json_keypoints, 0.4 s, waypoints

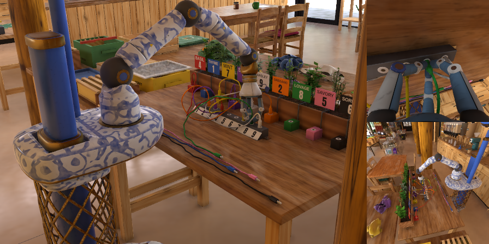R 569 -130 875, -16 -26 -95, -50 -81 31, 6, tips 0 -9 142, 9 7 146, -9 7 146. Base. Camera -519 -1250 1505, 52 77 -38, 82 -57 -4
{"arm": {"points": [588.2, -98.1, 988.9, 575.5, -119.3, 870.8, 562.8, -140.0, 878.6], "thumb": [0.0, -9.1, 142.0], "index": [9.3, 7.3, 145.5], "middle": [-8.6, 7.4, 145.5]}, "base": [0.0, 0.0, 0.000]}

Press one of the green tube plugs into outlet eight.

{"arm": {"points": [587.8, -99.2, 986.6, 582.9, -106.3, 863.4, 553.8, -153.9, 881.2], "thumb": [0.0, 16.0, 124.9], "index": [-28.7, -16.7, 106.5], "middle": [29.1, -16.8, 106.6]}, "base": [0.0, -0.1, 0.000]}
